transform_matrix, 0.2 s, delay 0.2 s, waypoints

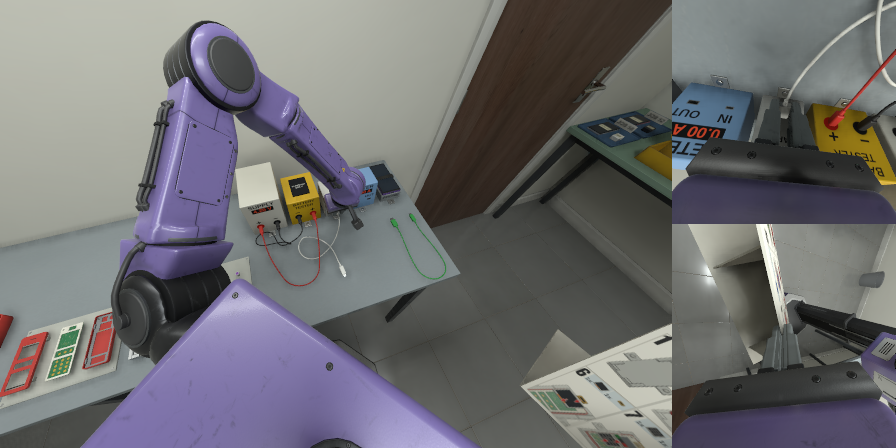R 375 -597 283, -47 17 -87, -81 30 50, 2. L 501 277 53, 24 29 -93, -77 64 0, 16. Base. Head 32 56. Camera 109 35 653, 47 30 -83, 53 -85 0
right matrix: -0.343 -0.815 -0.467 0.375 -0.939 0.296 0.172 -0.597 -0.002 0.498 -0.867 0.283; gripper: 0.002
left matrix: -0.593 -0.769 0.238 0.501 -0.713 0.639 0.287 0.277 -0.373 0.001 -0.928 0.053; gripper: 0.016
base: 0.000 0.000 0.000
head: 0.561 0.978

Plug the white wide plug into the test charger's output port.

right matrix: -0.341 -0.816 -0.467 0.375 -0.940 0.295 0.170 -0.595 -0.001 0.497 -0.868 0.284; gripper: 0.000
left matrix: -0.590 -0.768 0.247 0.501 -0.709 0.640 0.296 0.277 -0.386 -0.001 -0.923 0.053; gripper: 0.000
base: 0.000 0.000 -0.001
head: 0.548 0.973
